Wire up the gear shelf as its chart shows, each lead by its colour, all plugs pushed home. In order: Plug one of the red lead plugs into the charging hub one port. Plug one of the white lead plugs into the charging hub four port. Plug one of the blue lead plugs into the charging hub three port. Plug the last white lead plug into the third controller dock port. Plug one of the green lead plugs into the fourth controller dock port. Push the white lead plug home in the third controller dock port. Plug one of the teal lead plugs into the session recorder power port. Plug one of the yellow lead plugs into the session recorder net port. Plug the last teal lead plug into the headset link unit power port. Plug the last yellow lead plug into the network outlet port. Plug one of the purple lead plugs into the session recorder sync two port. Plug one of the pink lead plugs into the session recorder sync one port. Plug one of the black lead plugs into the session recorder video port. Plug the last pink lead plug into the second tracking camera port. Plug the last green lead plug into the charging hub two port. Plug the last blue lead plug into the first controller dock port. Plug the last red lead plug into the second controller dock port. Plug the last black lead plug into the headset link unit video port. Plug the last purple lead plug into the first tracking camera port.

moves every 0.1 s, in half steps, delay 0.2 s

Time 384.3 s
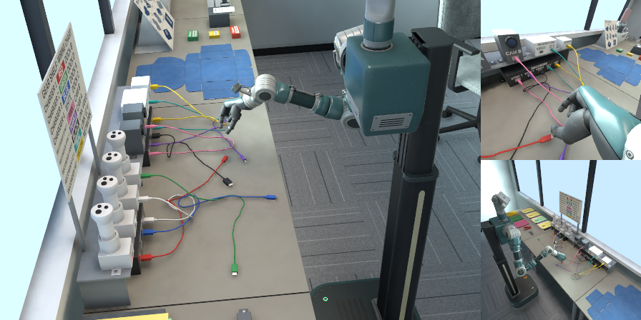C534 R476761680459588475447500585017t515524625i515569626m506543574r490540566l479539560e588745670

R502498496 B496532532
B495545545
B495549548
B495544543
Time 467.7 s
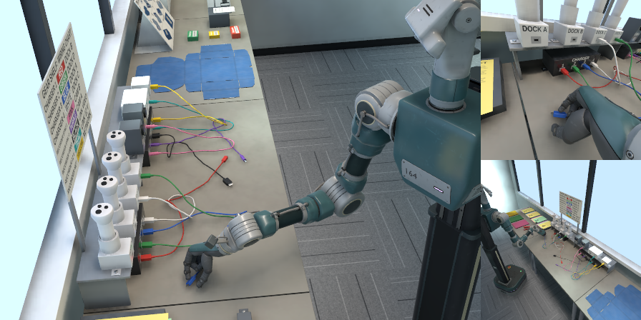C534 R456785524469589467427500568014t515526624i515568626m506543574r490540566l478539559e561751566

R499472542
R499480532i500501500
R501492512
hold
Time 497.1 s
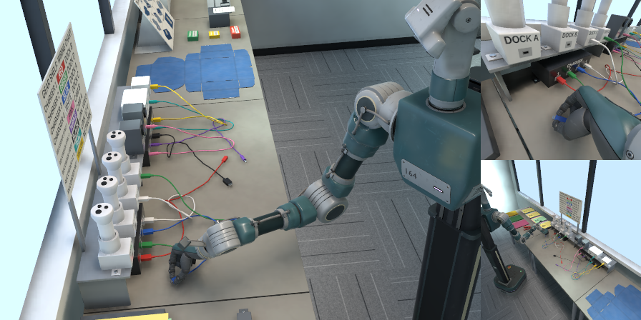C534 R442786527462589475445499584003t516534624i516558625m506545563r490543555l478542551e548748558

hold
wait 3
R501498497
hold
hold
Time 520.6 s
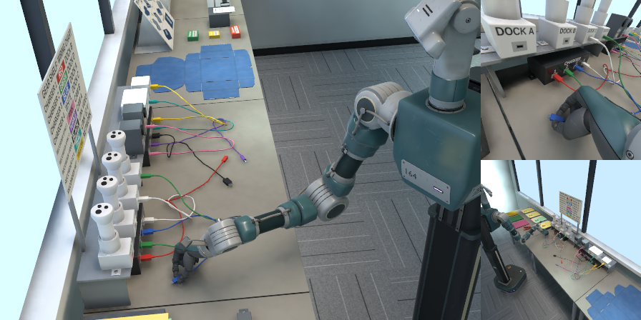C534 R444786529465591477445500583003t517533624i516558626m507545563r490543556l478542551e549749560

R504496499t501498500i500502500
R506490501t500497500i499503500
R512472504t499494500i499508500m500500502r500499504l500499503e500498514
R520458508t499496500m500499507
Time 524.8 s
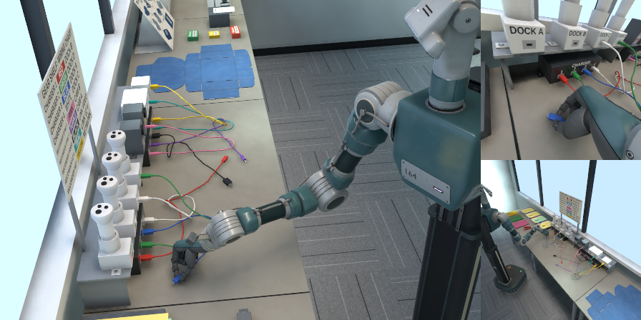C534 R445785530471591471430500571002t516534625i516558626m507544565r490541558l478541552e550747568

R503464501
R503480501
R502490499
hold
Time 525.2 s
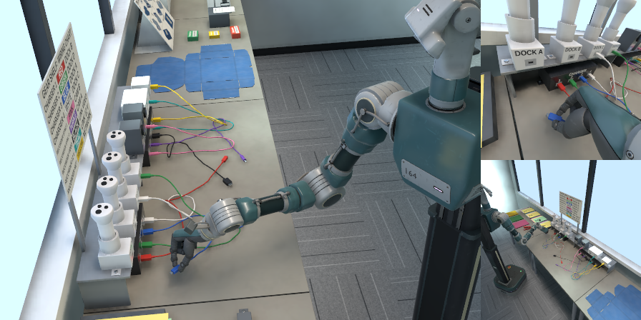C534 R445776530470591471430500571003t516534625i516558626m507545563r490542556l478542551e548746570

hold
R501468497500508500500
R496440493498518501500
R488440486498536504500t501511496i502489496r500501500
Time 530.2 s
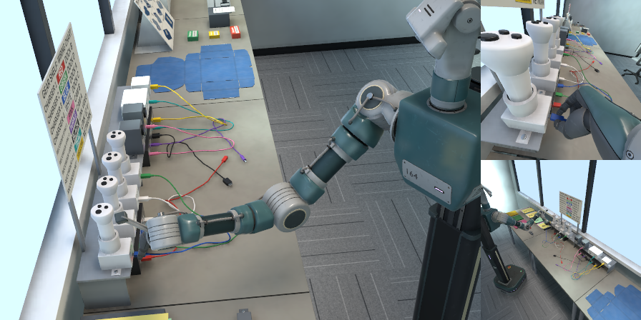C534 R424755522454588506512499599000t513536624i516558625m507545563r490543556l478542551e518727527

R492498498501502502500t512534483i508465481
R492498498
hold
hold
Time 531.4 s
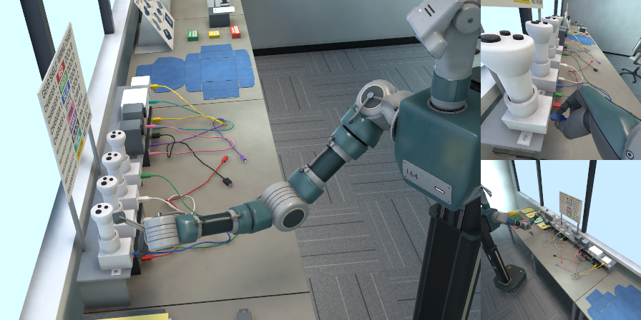C534 R423755522454589507514499599000t512538623i516560626m507545563r490543556l478542551e517726526

R490500499499502503500t516538478i512455471
R490500499501502502500
hold
hold
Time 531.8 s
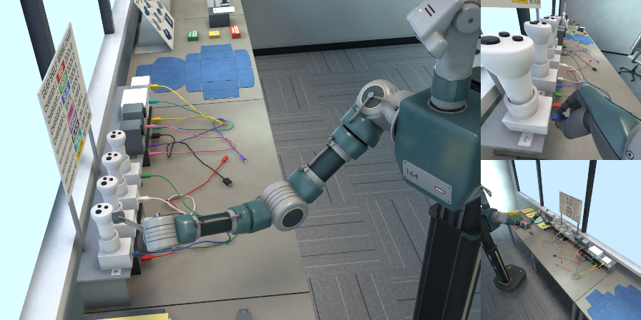C534 R423755522454588508516500599000t512539623i515561626m507545563r490543556l478542551e516725526

hold
R488500501499500503500t516536479i512454470
R488500501499502503500
Rt509538477i510455472
R493500500500502500500
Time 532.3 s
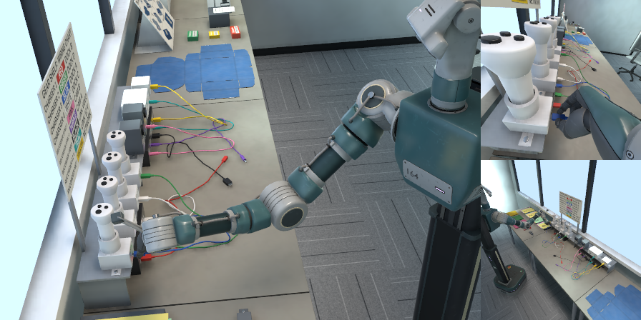C534 R422755522453588508517499599000t515539623i515560626m507545563r490543556l478542551e516725525

R493502500
hold
hold
hold
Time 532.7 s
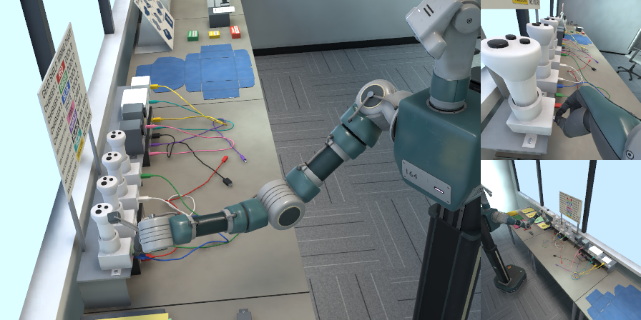C534 R421755522454588509518499598000t513544621i516556625m507545563r490543556l478542551e515723525

hold
hold
hold
R500500500
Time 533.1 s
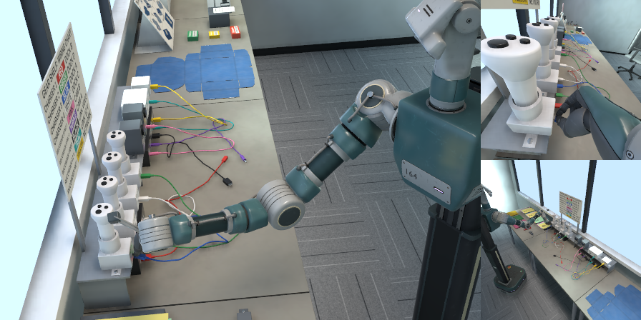C534 R421755522454588509518499598000t512544621i516556625m507545563r490543556l478542551e515723525

hold
R500498500
hold
R500496500
hold
R502494499
R502492499
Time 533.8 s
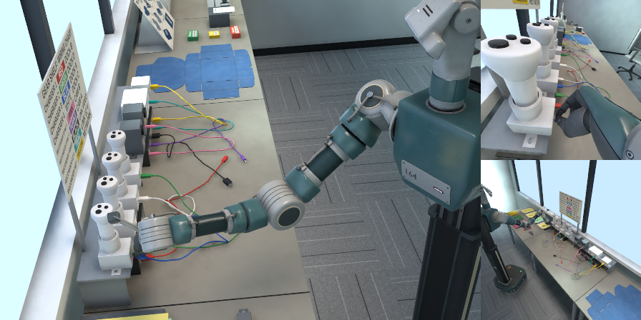C534 R421755522454588509518499598000t512544621i516556625m507545563r490543556l478542551e515723525

R502490499
R504486499
R510484501499498503500
R516484502499492503500
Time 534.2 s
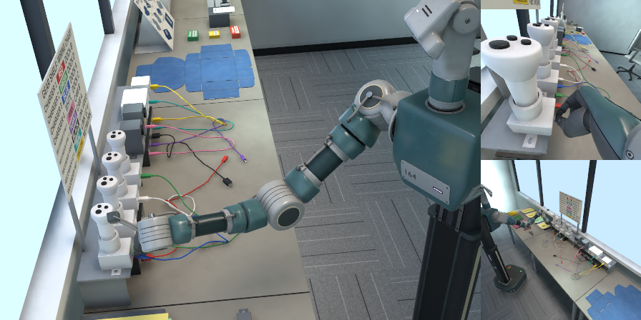C534 R421754522454588509518499598000t512545621i516556625m507545563r490543556l478542551e515723525

R526482502500488500500t508527485i507465480m500501499r499500499l500500499
R537482504502484499500t506520490i505472486m500501498r499501498l500501498e523534530
R541484504500482500500t505513495i503480491
R538490503500482500500t505513495l501500500
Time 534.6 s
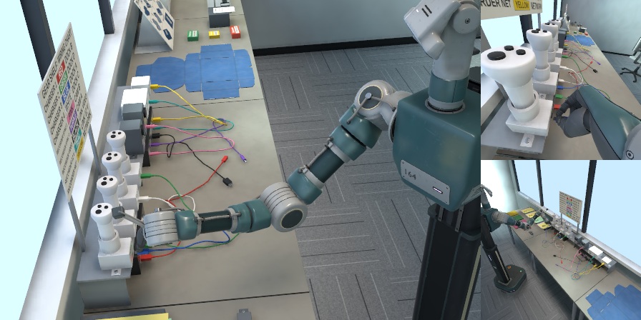C534 R424751522453588506513500599000t512544621i517555625m507545563r490543556l478542551e517727527

R524494501500488500500m500500501r500500501
Ri501483492
Rl500500501
hold
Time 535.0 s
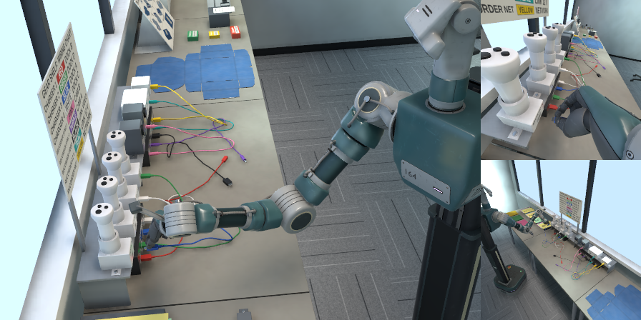C534 R431749522452588501501500600000t514542623i519553625m507546561r489544555l478542550e523734533

hold
R507500500
R524516503500492500500
R539536508501480497500
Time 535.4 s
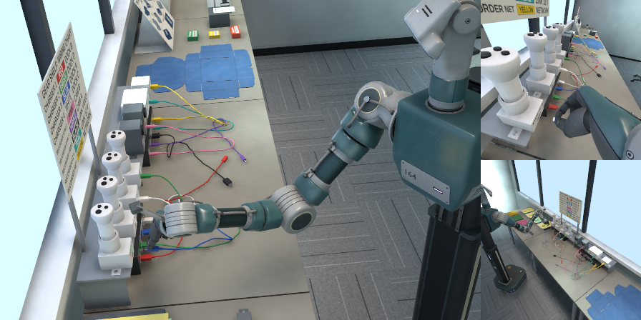C534 R430749522453588501501500600000t513541623i517553624m507546562r490544556l478542551e523734533

R535562513501466497500
R523580513501456494500
R519590514501450494500
R519588514502450496500t504518492i503481491e548524579
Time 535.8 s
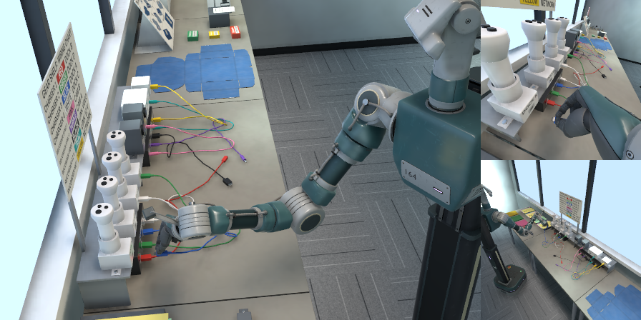C534 R436756524454589494487500599000t513541623i517553624m507546562r490544556l478542551e531741540

R519580514502456496500t505522490i504477488
R514570510501464497500t505526487i505473485
R511554505499478498500t505530483i505470481
R507536503500490500500t507534480i507467478
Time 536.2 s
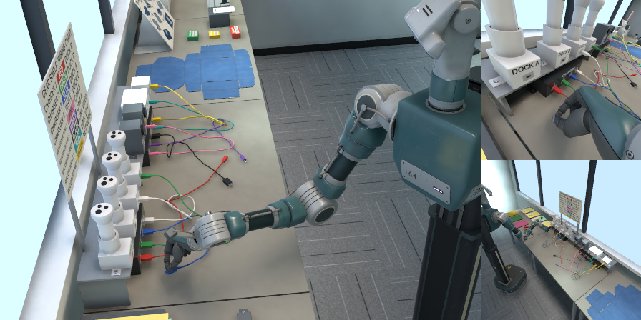C534 R440775526462591481454499589000t514541623i518553625m507546562r490544556l478542551e541746555

R503520501t507533481i507468479
Rt505526487i505474485m500500499r500500499l500500499
R502502499500500500500t504518492i503481491
Rt504516493i503484492
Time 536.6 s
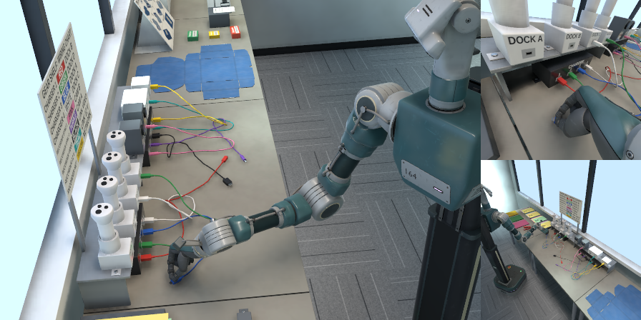C534 R441784527465591477444500583000t513541623i517552624m507546562r490544556l478542551e545747559

Rm500500501l501500500
R503498501
Rt504515494r500500501
Rt504508496i502491495m500499503r500499502l501499502
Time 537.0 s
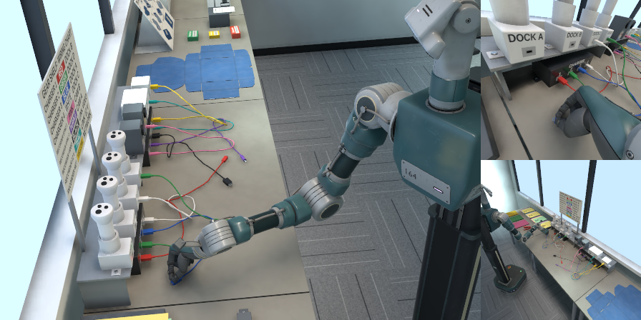C534 R441785527466591477444500583000t513541623i517553624m507546561r490543555l477542550e545747559

Rt503495500i500504499m500497505r500497505l501498505
Rt502487501i498514501m500499507r500499506l501497506
Rt502485502i498515502m499499509r500498508l501498507
R502496499t500489502l500499505
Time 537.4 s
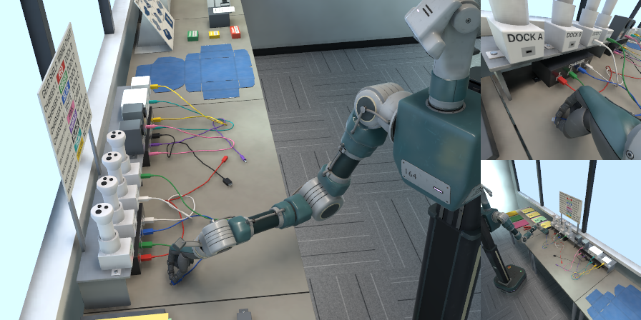C534 R441785527466591477444500583000t514540622i517553623m507544565r490542557l478541552e545747559

R506490501
R525476512i500501500r500500502
R542466523
R533474517
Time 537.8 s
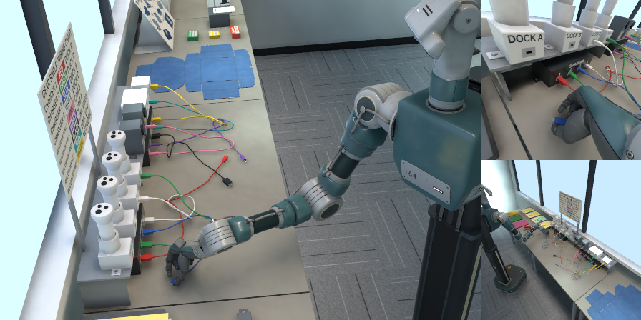C534 R441784527466591477444500583014t515526624i515567625m506543574r490540565l478539559e545747559

hold
hold
hold
hold
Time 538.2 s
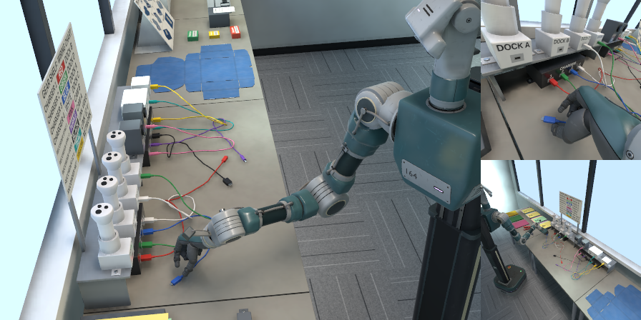C534 R447779530465591477444500583015t515526625i516567625m506543574r490540566l478539559e549748563

R504498499
R501502502500494500500e496494515
R494506502500482500500
R489510502500474500500
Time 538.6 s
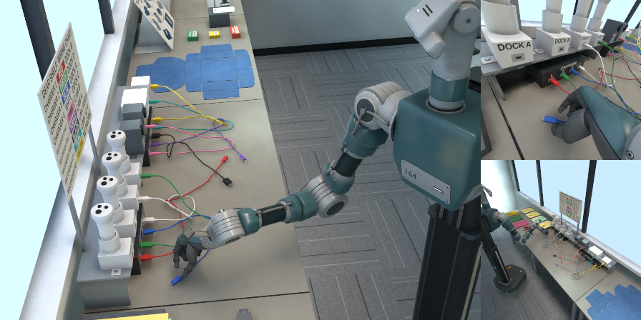C534 R447780530465591477444500583015t515526625i516567625m506543574r490540566l478539559e549748563

R489512502500472500500
R491516501501480502500
R495522496499490503500
R497524492
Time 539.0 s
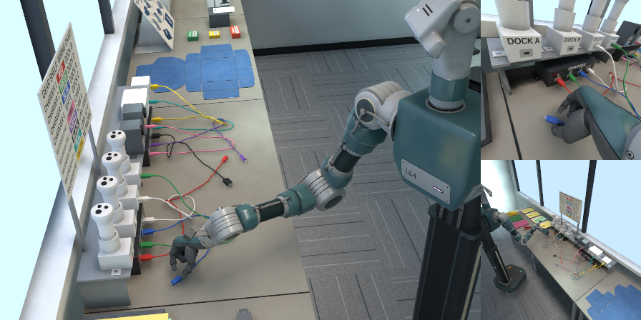C534 R445782530470591472432500573015t515526625i516567625m506543574r490540566l478539559e548746569

R498520494500500500500
R499512498
hold
hold
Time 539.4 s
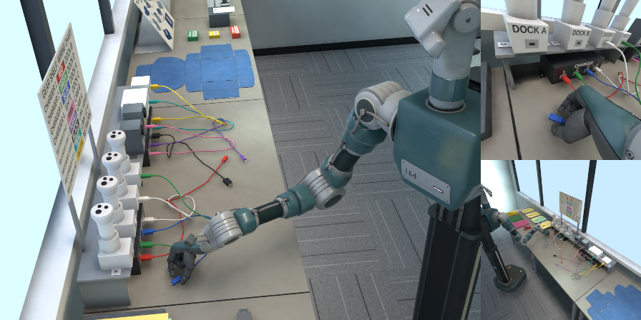C534 R444787529471591470428500570014t515526625i516567625m506543574r490540566l478539559e548746569

hold
R503504501t500506500i500496500
R503502501
Ri500496500
Rt499507499i500495500
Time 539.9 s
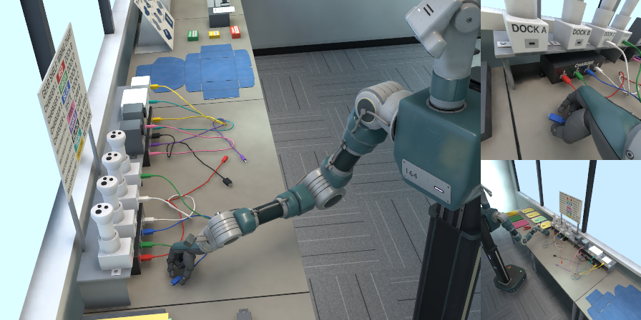C534 R444787529471591470428500570014t515526625i516567625m506543574r490540566l478539559e548746569

Ri500495500
Rt499506500i500495500
Ri501495500
R503500501t499503499i500497499
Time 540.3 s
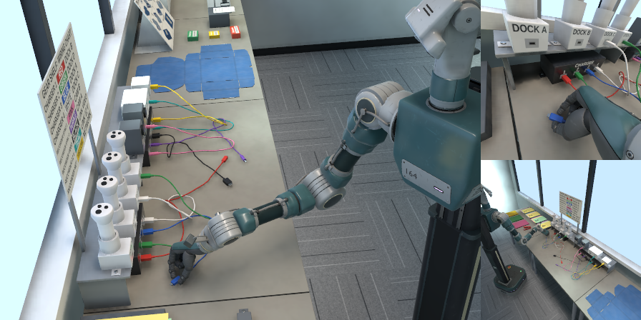C534 R444787529471591470428500570005t516532625i516561626m506543574r490540566l478539559e548746569

Rt500509496i502490496m500500499r500500498l501500499
Rt500516494i502484494m501500497r500500497l501500497
Rt501519493i503483493
Rt500513496i501490496m500500497r500500497
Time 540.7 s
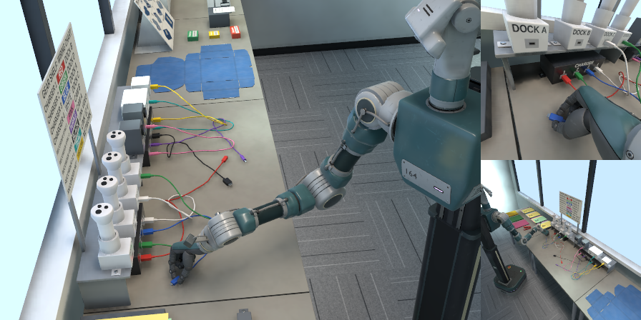C534 R443787529471591470428500570003t516533625i516558625m506543574r490540566l478539559e548746569

Rt500509497i501493497m500500497r500500497l501501497
R502496499t500508498i501494498m500500497
R502494499m500500497r500500497
R502484499t500507498m500500497r500501497l500500498
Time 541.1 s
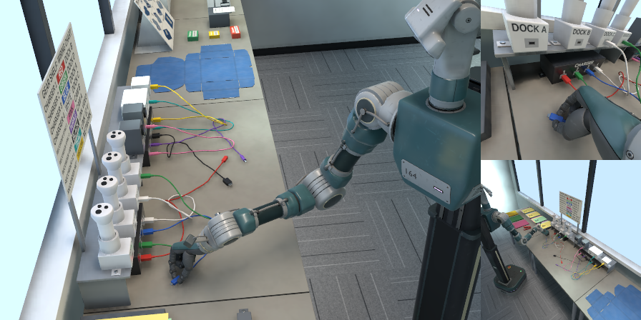C534 R444787529471591470429500570002t516534624i516558625m506543570r490540562l479539556e548746569

R502474499
R502456499m500500497r500501497l500501498
R503444501e487492513
R503450501
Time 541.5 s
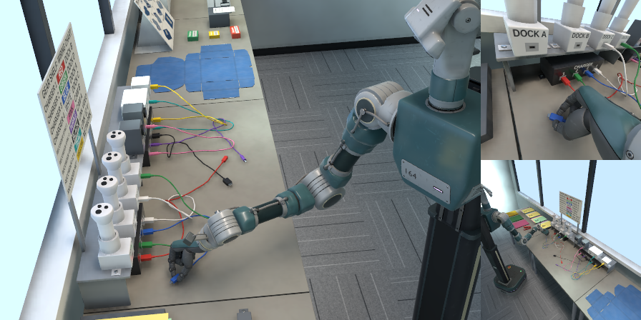C534 R443784529471591470429500570002t516534624i516559625m507544566r490541559l479540553e548746569

R502468499m500501498r499501499l500501499
R502484499
hold
hold
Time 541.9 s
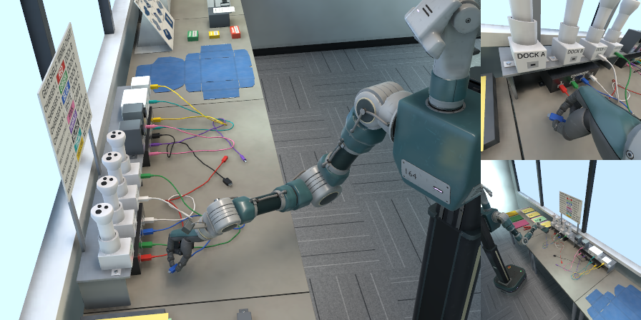C534 R443775529471591470429500570002t516534624i516559625m507544564r490541557l479541552e546745570

hold
R501470497500508500500
R498440494498518501500
R491438487498538504500t501508498i501492498r500501499
R488454482498554504500e463498419
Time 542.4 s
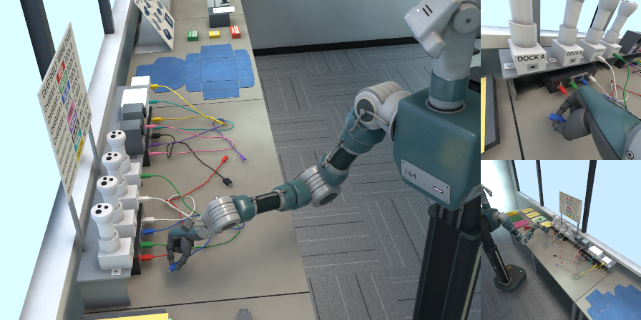C534 R443773529470591471430500572003t516534624i516559625m507545563r490542556l478542551e545745570

R484460477497564507500t501510497i501490497e455492407
R486460478497564507500t501512496i502488495
R485462481499558506500t501513496i502486495
R480466484501548504500t501511496i502488496
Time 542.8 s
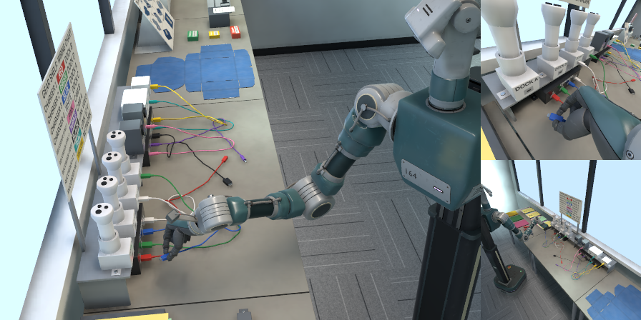C534 R440761526459589482460500591002t516534624i516559625m507545563r490543556l478542551e538744554

R471480488499530503500t501510497i501490497
R466492492498514501500t501507498i501493498
R474498498500506500500
R487498499
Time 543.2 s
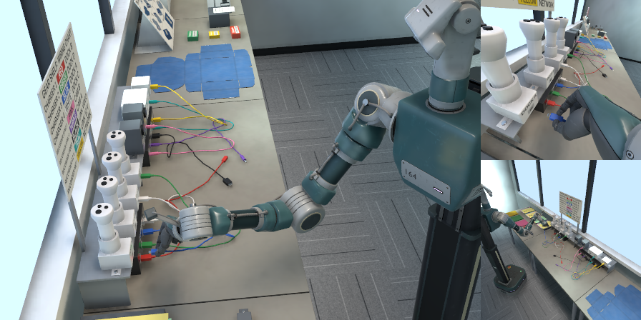C534 R434755523452588497493500600002t516534624i516559625m507545563r490543556l478542551e528739539

R497498499
hold
hold
R488500493500514500500
